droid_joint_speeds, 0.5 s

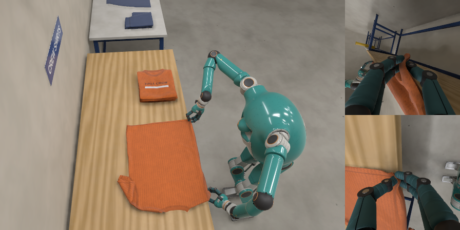R joints 98 89 -95 138 -124 63 83, 420 -268 810, 34 -1 -94, -94 -1 -34, 0, tips 0 -17 142, 12 -8 143, -12 -1 146. L joints 72 76 -118 99 63 48 -83, 404 232 687, 47 -82 -32, 81 54 -20, 0, tips 0 6 146, 12 -4 147, -12 -6 148. Torso joints 411. Base. Camera 821 1155 2375, -13 -68 -72, -99 15 3

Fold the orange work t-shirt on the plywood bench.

[0.01, 0.01, 0.01, 0.01, 0.02, 0.01, -0.01, 1.00, 0.000, 0.000, 0.000, 0.000, 0.000, 0.000, 0.000, 0.000, 0.000, 0.01, 0.27, -0.05, 0.43, 0.10, -0.14, 0.29, 1.00, 0.000, 0.000, 0.000, 0.000, 0.000, 0.000, 0.000, 0.000, 0.000, 0.000, 0.000, 0.000, 0.000]
